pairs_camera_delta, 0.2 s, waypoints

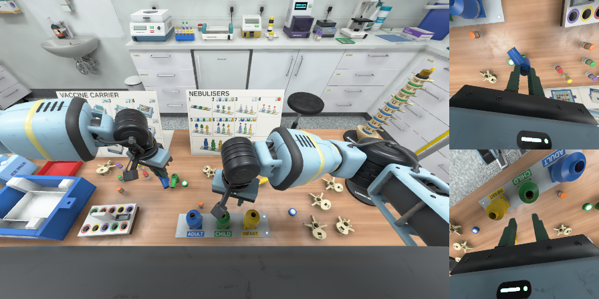R 25 154 457, -2 64 77, -97 -21 15, 33. L -218 82 513, 0 63 77, -95 -24 19, 17. Base. Head 0 50. Camera 592, 0 -64 -77

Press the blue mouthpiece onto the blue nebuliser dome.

R: position x=+21 y=-14 z=+18 rotation rx=+0.5 ry=-12.7 rz=-15.3 | L: position x=+43 y=+24 z=-42 rotation rx=-0.5 ry=+7.1 rz=+8.5 grip=-9 | base forward=+0 left=+0 turn_left=+0.0
